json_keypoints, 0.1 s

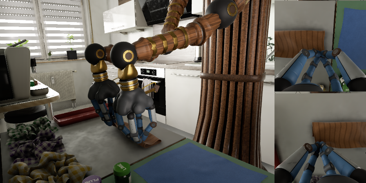R 739 -206 813, -14 2 -99, 81 58 -10, 1, tips 0 -10 182, 10 -1 184, -2 11 184, -12 1 183. L 772 -7 806, -14 2 -99, -57 81 10, 4, tips 0 12 176, 10 2 175, -1 -11 176, -12 -1 176. Base. Camera 1197 411 1100, -70 -68 -22, -69 72 -5
{"right": {"points": [755.3, -208.4, 931.5, 730.3, -211.7, 813.7, 747.3, -199.6, 811.6], "thumb": [0.0, -10.1, 181.7], "index": [9.5, -0.6, 183.6], "middle": [-1.8, 10.5, 183.8], "ring": [-11.8, 1.0, 183.3]}, "left": {"points": [789.3, -9.2, 924.5, 765.5, 3.2, 806.9, 779.1, -16.2, 804.6], "thumb": [0.0, 11.9, 175.9], "index": [10.0, 1.6, 175.3], "middle": [-1.4, -11.4, 176.0], "ring": [-12.2, -0.5, 175.8]}, "base": [0.0, 0.0, 0.000]}

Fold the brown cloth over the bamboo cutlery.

{"right": {"points": [756.7, -208.6, 930.7, 732.0, -211.6, 812.8, 748.2, -200.0, 810.8], "thumb": [0.0, 9.2, 170.5], "index": [-18.7, 0.0, 168.6], "middle": [-0.3, -18.9, 168.0], "ring": [15.3, -0.3, 167.2]}, "left": {"points": [789.4, -9.6, 924.8, 766.6, 1.3, 807.1, 778.1, -15.0, 805.0], "thumb": [0.0, 5.5, 172.2], "index": [-0.4, 0.4, 168.7], "middle": [-0.4, 0.5, 168.8], "ring": [-1.3, 0.5, 169.5]}, "base": [-0.2, 0.0, 0.000]}
